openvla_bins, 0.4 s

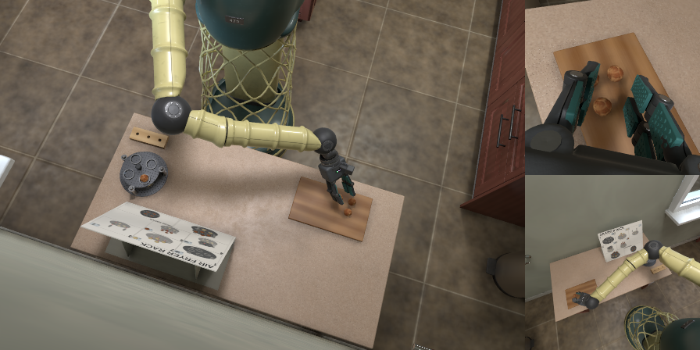R 284 66 1415, 38 76 52, -81 55 -21, 42. Camera 1442, 3 -32 -95

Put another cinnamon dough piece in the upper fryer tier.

132 130 135 128 128 126 95
